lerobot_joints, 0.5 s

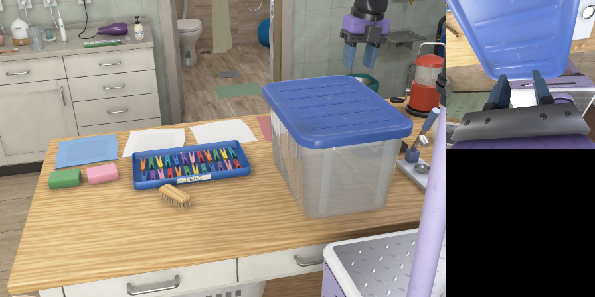R joints -37 7 -21 121 12 51 8, 662 85 386, 1 13 -99, 0 -99 -13, 41. Camera -353 589 744, 87 -15 -47, -19 -98 -5
{"j1.pos": -36.5, "j2.pos": 6.7, "j3.pos": -21.0, "j4.pos": 120.7, "j5.pos": 12.0, "j6.pos": 51.3, "j7.pos": 8.4, "grip.pos": 43}

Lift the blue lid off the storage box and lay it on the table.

{"j1.pos": -25.9, "j2.pos": 16.8, "j3.pos": -25.4, "j4.pos": 115.5, "j5.pos": 21.4, "j6.pos": 50.7, "j7.pos": -12.3, "grip.pos": 43}
